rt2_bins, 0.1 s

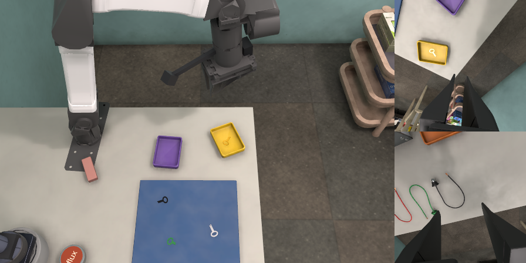R 398 -294 118, 1 -2 -100, 3 100 -2, 75. L 359 371 120, 8 5 -100, -44 90 1, 19. Camera 392 -133 779, -7 51 -86, 100 9 -3

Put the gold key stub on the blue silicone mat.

0 128 128 128 128 128 128 0 138 118 117 129 125 149 190
